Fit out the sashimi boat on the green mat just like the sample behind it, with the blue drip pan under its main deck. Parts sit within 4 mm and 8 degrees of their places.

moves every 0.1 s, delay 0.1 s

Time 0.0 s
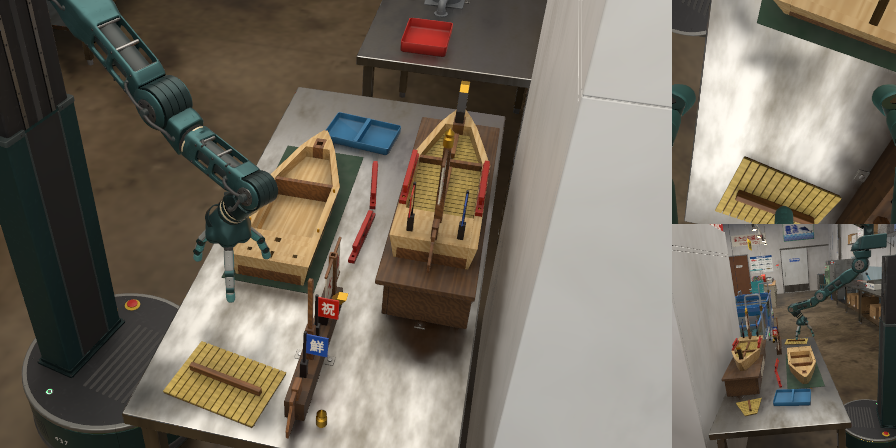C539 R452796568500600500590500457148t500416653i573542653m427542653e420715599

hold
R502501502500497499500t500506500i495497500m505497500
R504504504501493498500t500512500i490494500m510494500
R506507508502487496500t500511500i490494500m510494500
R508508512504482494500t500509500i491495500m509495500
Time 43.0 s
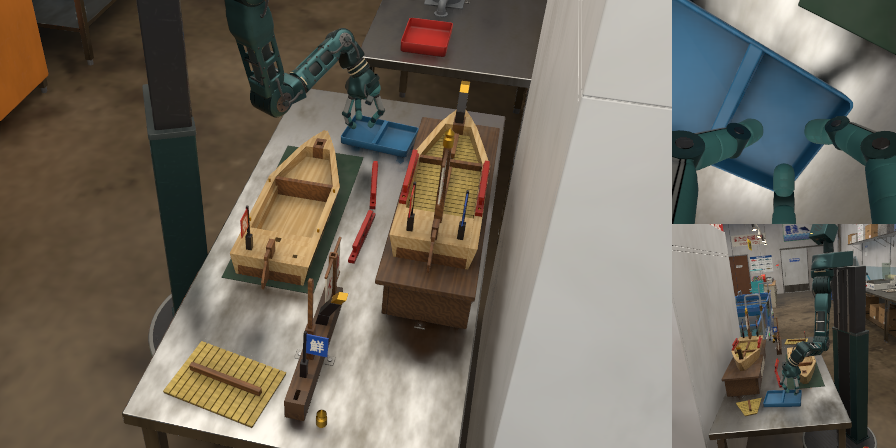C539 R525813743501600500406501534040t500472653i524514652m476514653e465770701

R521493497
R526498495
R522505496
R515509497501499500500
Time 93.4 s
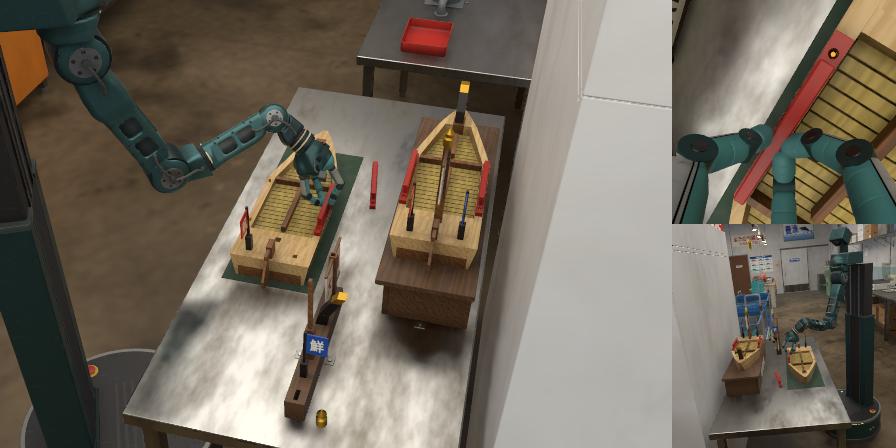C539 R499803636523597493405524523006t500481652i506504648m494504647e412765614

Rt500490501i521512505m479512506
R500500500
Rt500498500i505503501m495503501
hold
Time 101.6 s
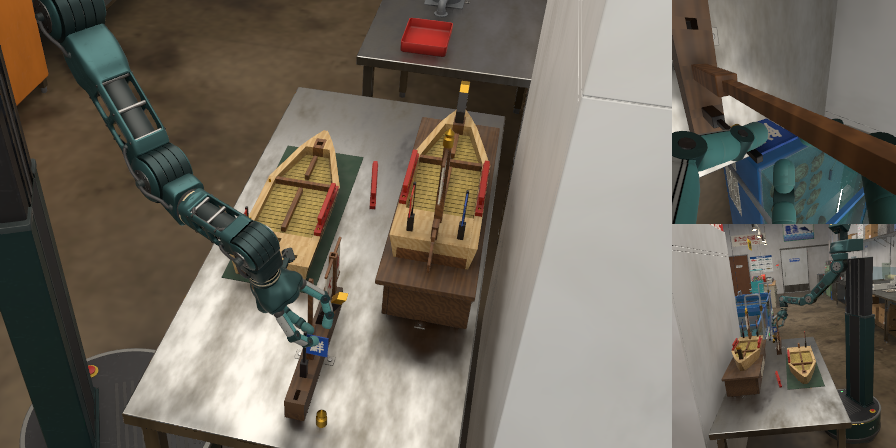C539 R497784511561578487556446437027t500477651i519511651m482510651e425725554

R499512500t500496502i505503503m493504503
hold
hold
hold
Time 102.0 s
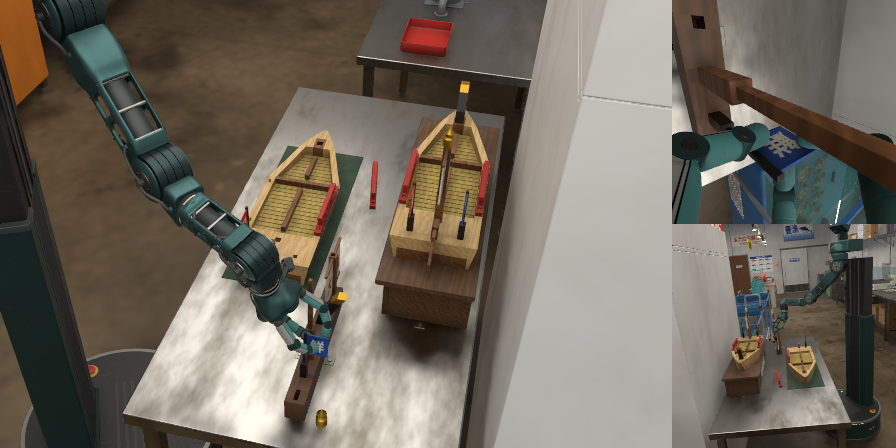C539 R497788511561578487556446437030t500476652i520511652m480512652e426725554

hold
hold
Ri499500500m501499500
Rt500504500i496498500m504498500
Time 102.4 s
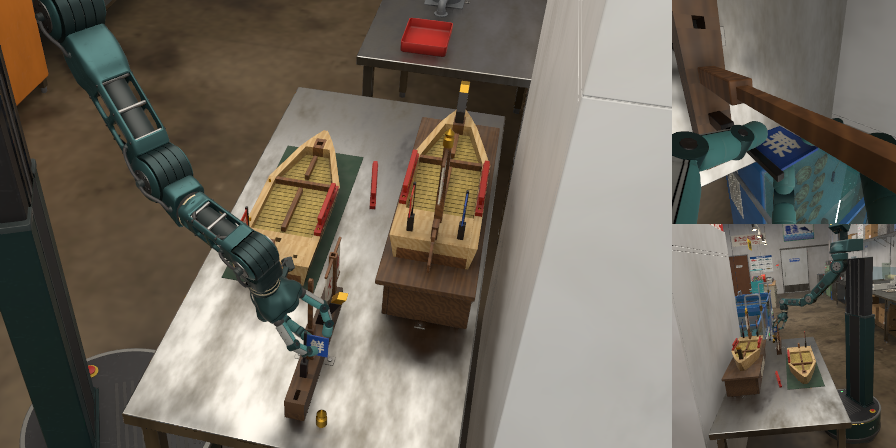C539 R497788511561578487556446437032t500476652i521512652m478512652e426725554

hold
Rt500504500i496498500m504497500
Rt500504500i496497500m504497500
Rt500504500i496498500m504497500
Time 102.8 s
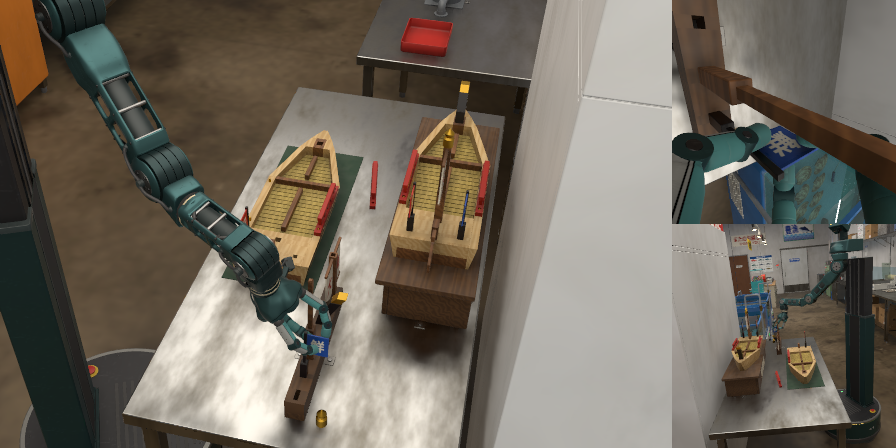C539 R497788511561578487556446437024t500480652i517510652m483510653e426725554

Rt500504500i496497500m505497500
Rt500504500i495497500m505497500
Rt500504500m505497500
Rt500504500i495497500m505497500
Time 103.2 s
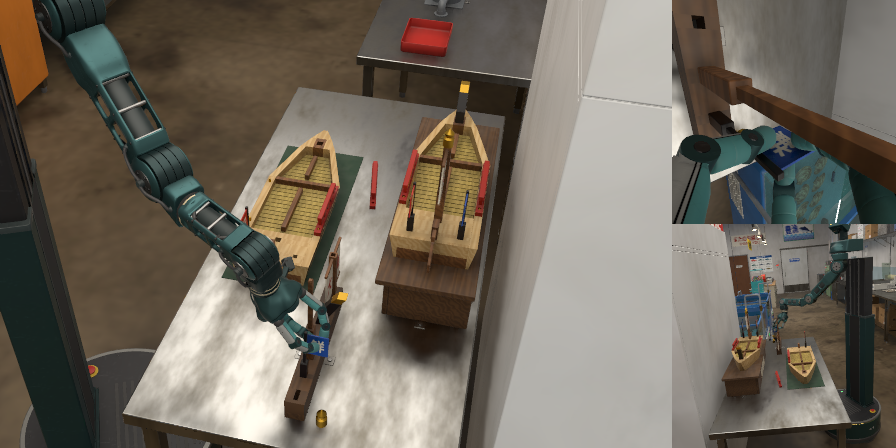C539 R497788511561578487556446437012t500485652i512507653m488507653e426725554

Rt500504501i495497500m505497500
Rt500504501i495497500m503498500
Rt500505500i500500499m501500499
Rt500507500
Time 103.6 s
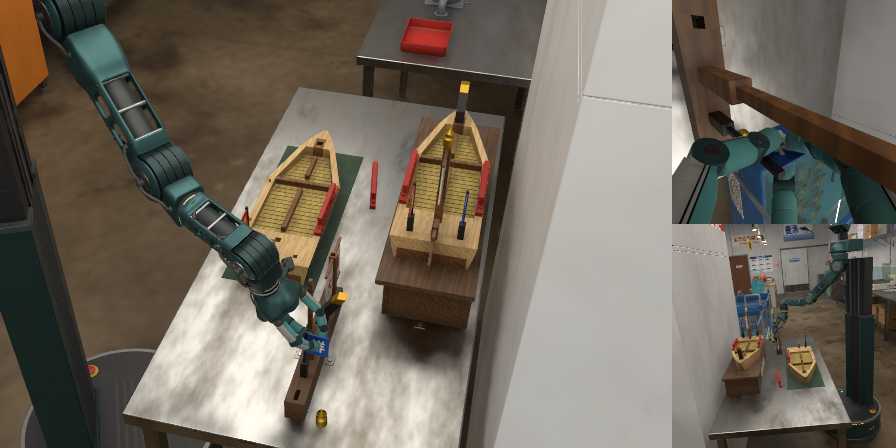C539 R497787511561578487556446437005t500489653i508505654m490506654e426725554

Rt500509495i488493493m513493493
Rt500518488i474485482m527484481
Rt500526479i464479468m538478466
R500495500t500528479i465480467m538478464
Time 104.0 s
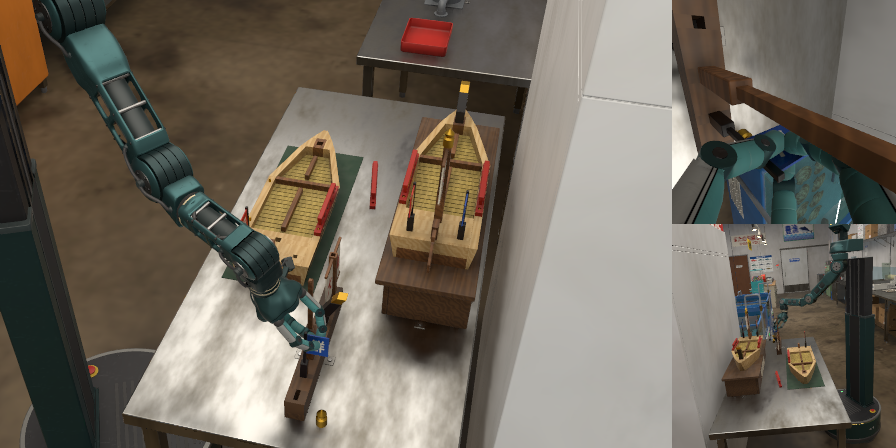C539 R497788511561578487556446437000t500493652i506503651m491505653e426725554

R500488500i465480467
R500483500
R500481500m537479465
R500481500
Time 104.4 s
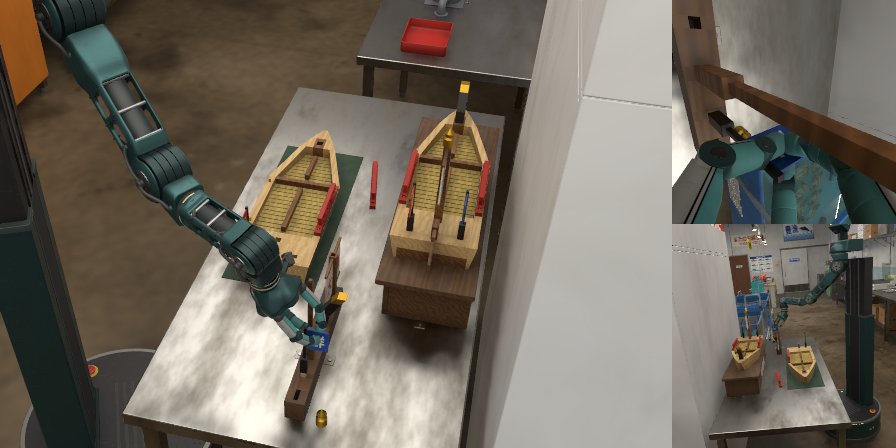C539 R497782511561578487556446437000t500494651i505503651m492505653e425725554

R500483500
R500489500
R500495500
hold
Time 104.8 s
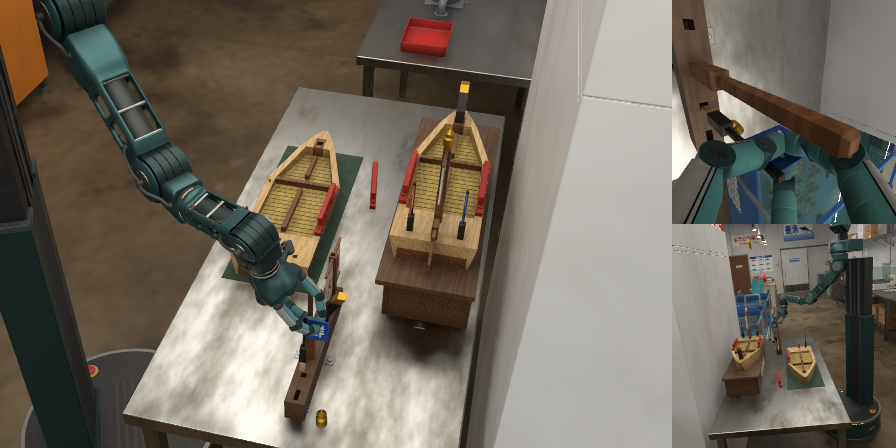C539 R497776511561578487556446437000t500494651i505503651m492505653e425725554

hold
R498497499501504500500
R494494499501510499500
R488491500501516499500
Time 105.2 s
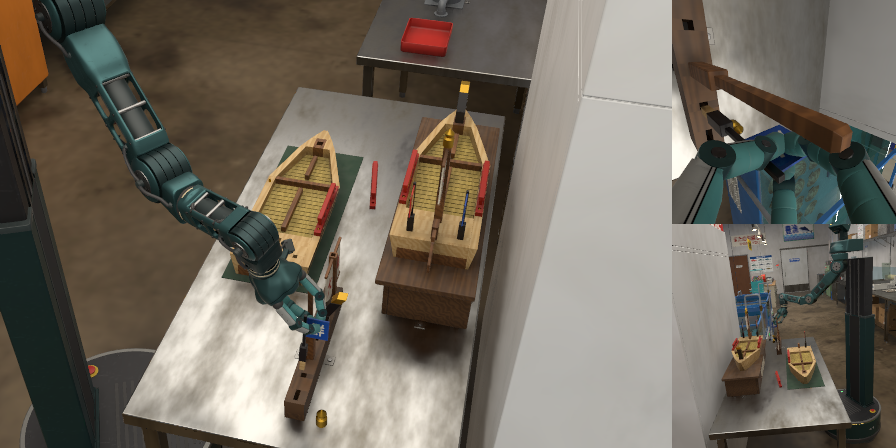C539 R496775510560578485553446434000t500494651i505503651m492505653e424727555

R483489502501520499500
R478489509501525499500
R475491517501527499500
R477494529501528500500
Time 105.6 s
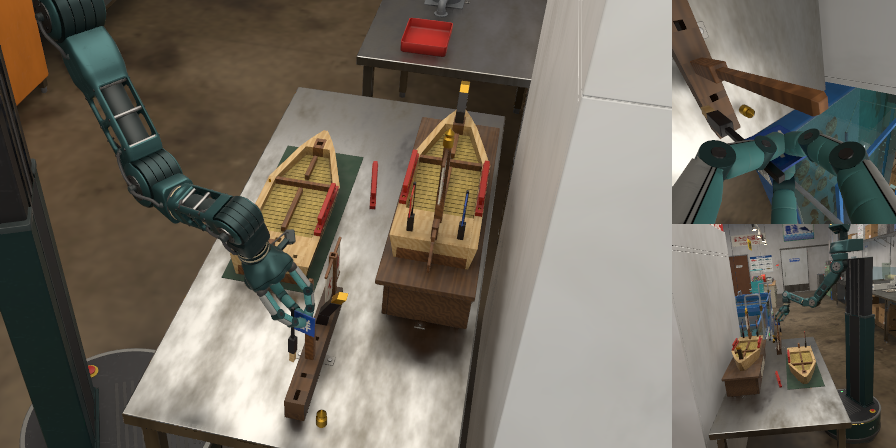C539 R488771512554578467529447420000t500494651i505503651m492505653e416736563

R483497539500528501500
R493500551499528503500
R502501560499528503500
R507501564500526503500
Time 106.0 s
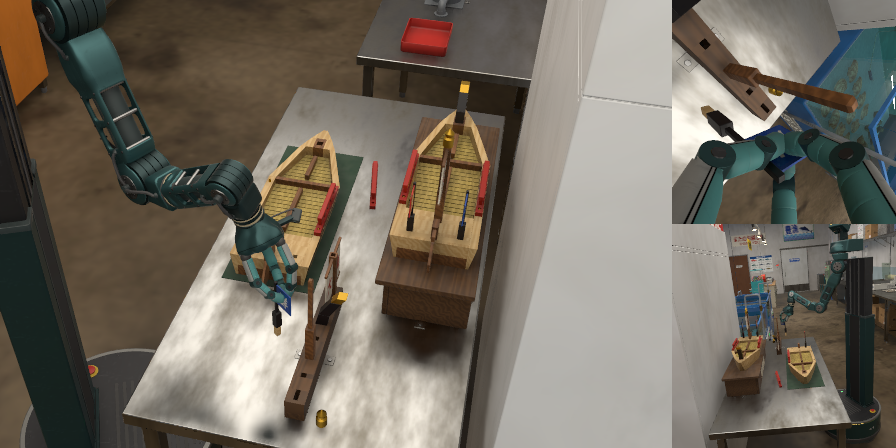C539 R482770526538578451500447415000t500494651i505503651m492505653e412743576

R508502564500525502500
R508501563499523501500
R507501564499523501500
R506501565499523501500
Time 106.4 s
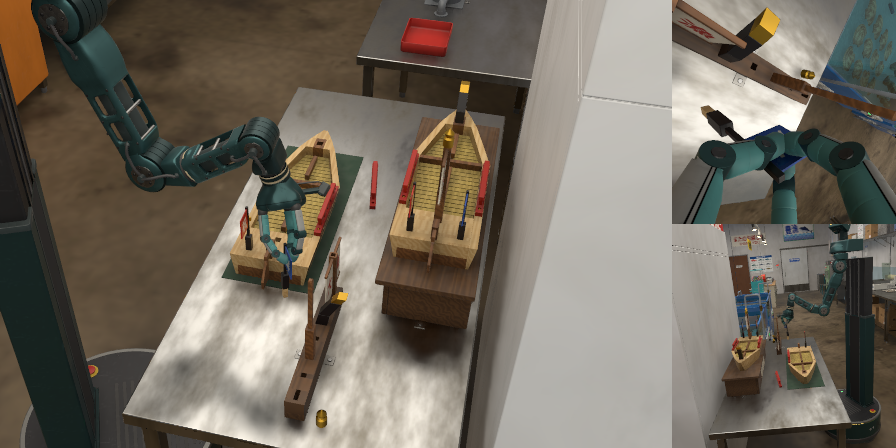C539 R484770556512578439468445423000t500494651i505503651m492505653e414745592

R505503564499523500500
R503505557498521500500
R502507548498520500500
R501508534498516500500
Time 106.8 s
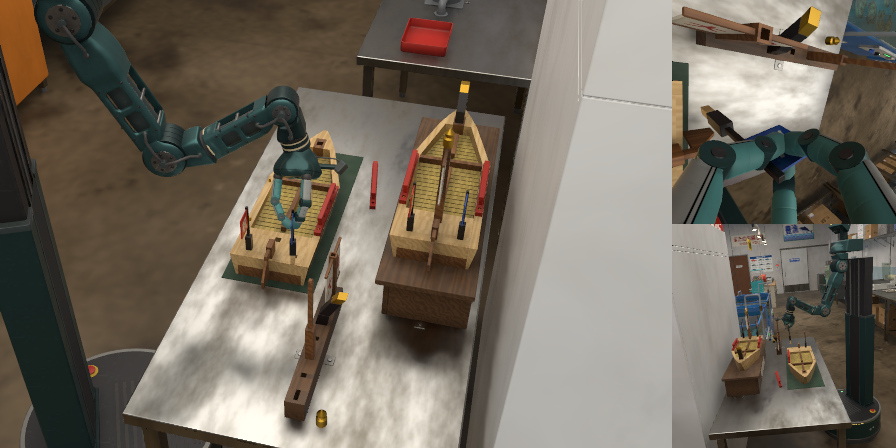C539 R484772582491576436446442439000t500494651i505503651m492505653e420742603

R500507521499512499500
R500504510500506499500
hold
hold
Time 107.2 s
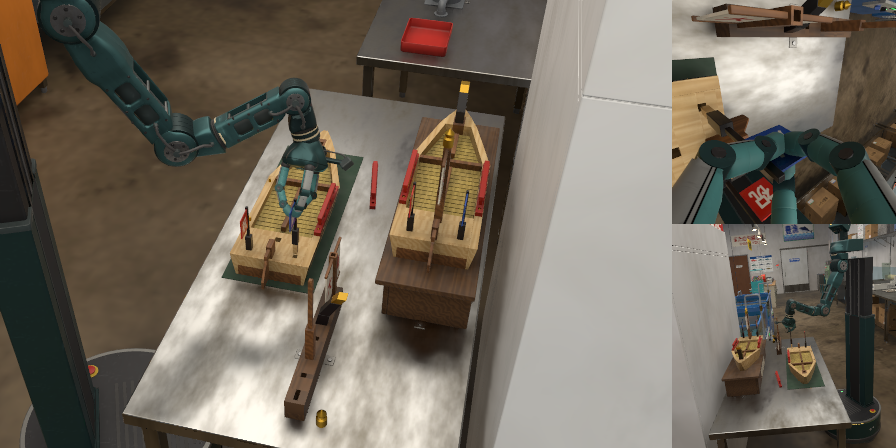C539 R484774590482575436437441449000t500494651i505503651m492505653e422741606

hold
R499504499500501500500
R499508499
R499509499
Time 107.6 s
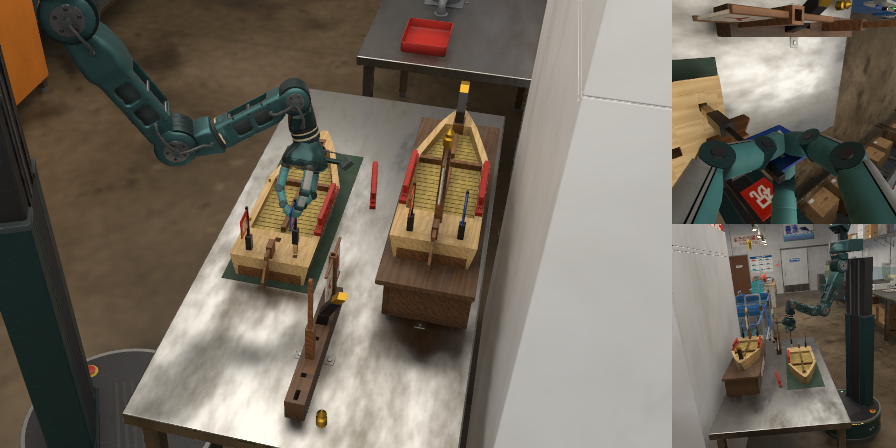C539 R484775590482575436437442449000t500494651i505503651m492505653e422741605

R499509499
R500510500
R500512500
R500514500
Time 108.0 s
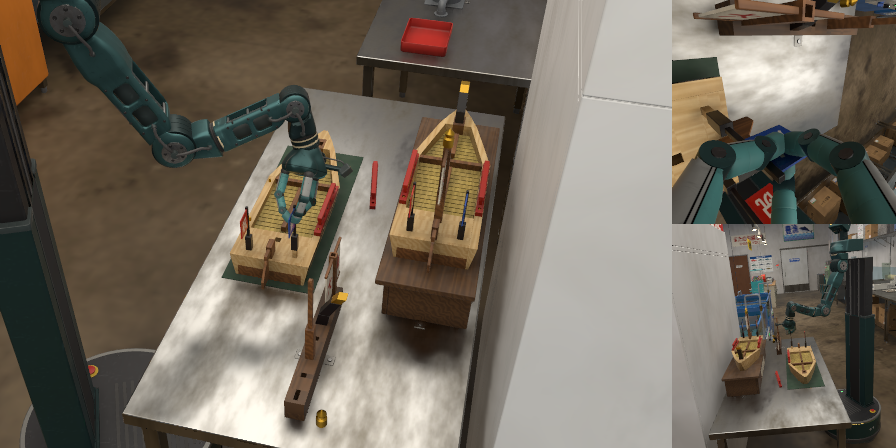C539 R484779590482575437437442449000t500494651i505503651m492505653e420742605

R500515500
R500510500
hold
hold
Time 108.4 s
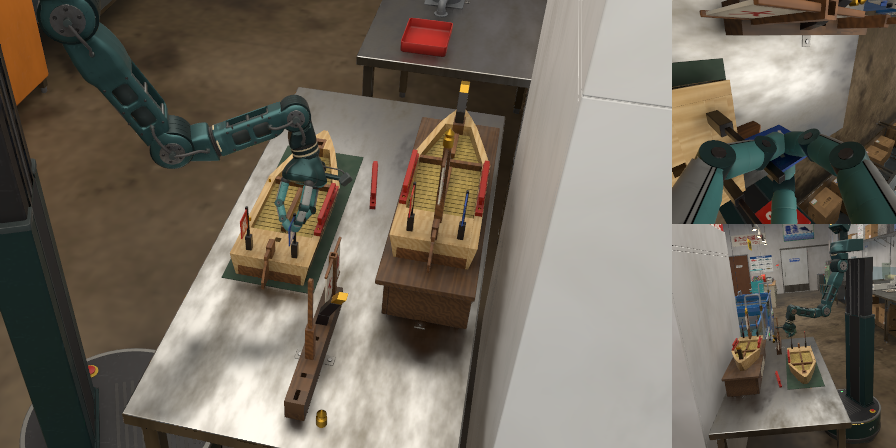C539 R484784590482575436437442449000t500494651i505503651m492505653e419742605

Rt500521486i472484477m530483476
Rt500507496i490494494m511493494
Rt500499500i501500500m499500500
Rt500499500
Rt500499499i501501499m499500499
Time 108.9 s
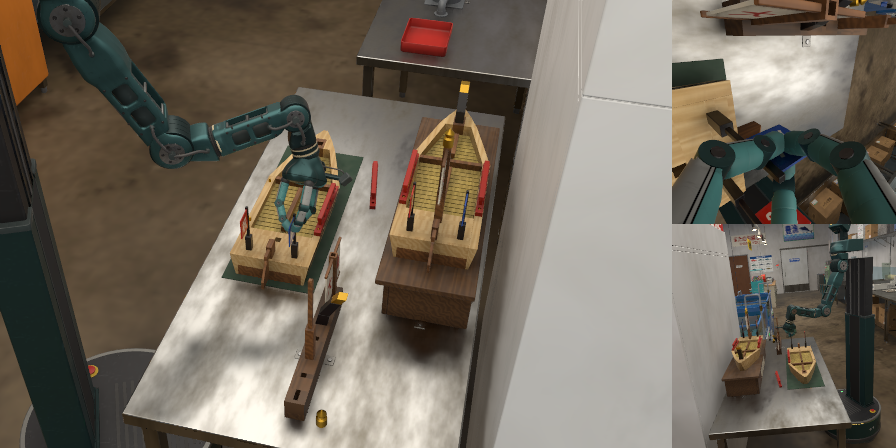C539 R484784590482575436437442449002t500492652i507504652m490506654e419742605

Rt500498499i501501499m499500499
Rt500495500i505503500m496502499
Rt500489501i510506501m491505499
Rt500484501i515509501m487508499
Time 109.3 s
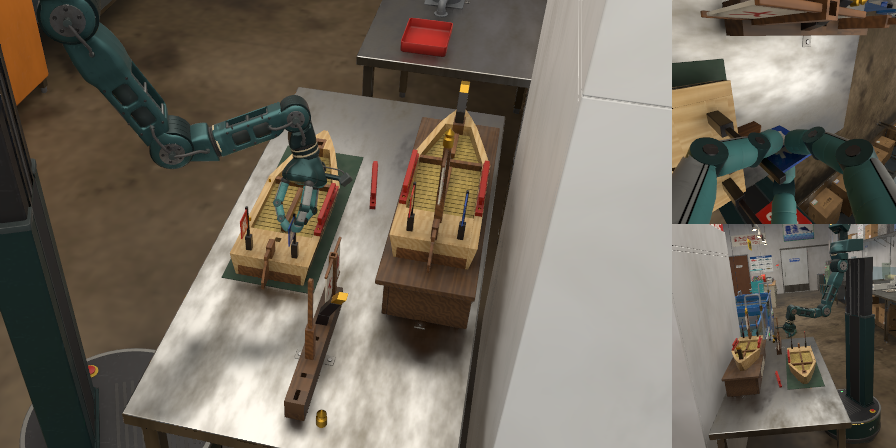C539 R484784590482575437437442449012t500486652i511507652m486508652e419742605

Rt500481501i517510501m485509500
Rt500483500i515509500m487508500
Ri510506500
hold
